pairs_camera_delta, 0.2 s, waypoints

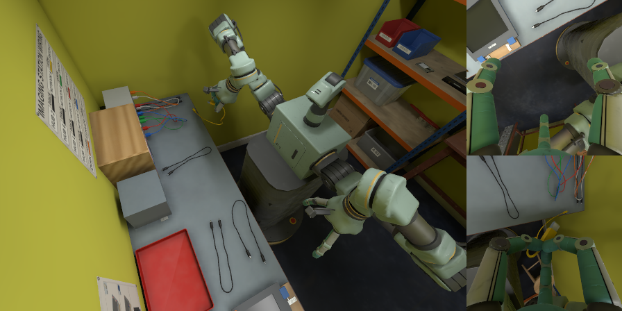R -68 -218 896, -44 22 87, 24 -91 35, 1, tips 0 -11 132, 6 1 130, -5 7 133. L 262 203 605, -9 56 82, -49 -74 45, 142, tips 0 82 147, 71 -41 147, -71 -41 147. Base. Camera 1714, 9 -56 -82

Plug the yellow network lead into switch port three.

R: position x=+13 y=+21 z=-54 rotation rx=+0.7 ry=-9.6 rz=-15.2 grip=-1 thumb thumb_x=+0 thumb_y=+9 thumb_z=-6 index index_x=-10 index_y=-3 index_z=-7 middle middle_x=+11 middle_y=-11 middle_z=-11 | L: position x=+0 y=+0 z=+0 | base forward=+0 left=+0 turn_left=+0.0
